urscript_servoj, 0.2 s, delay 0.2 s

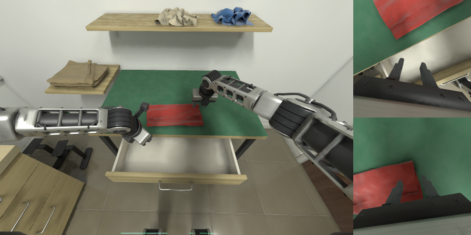R joints 64 15 -75 51 58 -64 35, 618 -122 855, 29 7 -95, 4 -100 -6, 49. L joints 69 45 -99 117 44 -67 42, 413 136 878, 35 -9 -93, -62 -76 -16, 43. Torso joints 482. Base. Head 0 50. Camera 117 0 1350, 64 0 -77, 0 -100 0
servoj([1.1130, 0.2661, -1.3012, 0.8945, 1.0195, -1.1209, 0.6137]) # right
rq_move(143) # right
servoj([1.1993, 0.7893, -1.7364, 2.0457, 0.7710, -1.1685, 0.7378]) # left
rq_move(156) # left
set_torso([0.482])
set_base([0.000, 0.000, 0.0000])
set_head([0.0018, 0.8725])

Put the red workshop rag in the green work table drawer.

servoj([1.1097, 0.2569, -1.3023, 0.8802, 1.0126, -1.1038, 0.6063]) # right
servoj([1.1906, 0.7052, -1.6291, 1.7683, 0.8949, -1.1402, 0.7983]) # left
